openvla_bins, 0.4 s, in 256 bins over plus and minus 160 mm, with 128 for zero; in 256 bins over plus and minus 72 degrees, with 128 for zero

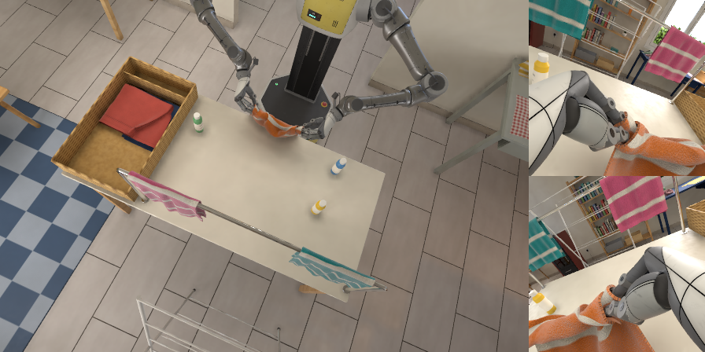R -40 -299 1413, 60 73 33, -64 68 -35, 0, tips 17 43 135, 25 54 136, 8 55 136, -11 51 131. L 168 -206 1402, -91 7 41, 11 -92 38, 0, tips 17 -41 135, 26 -53 135, 9 -55 137, -11 -52 131. Base. Camera 2218, 10 -34 -93

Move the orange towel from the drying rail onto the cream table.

128 128 128 128 128 128 1 128 128 128 128 128 128 128 128 128 128 128 128 128 128 128 128 128 128 0 128 128 128 128 128 128 128 128 128 128 128 128 204 129 128
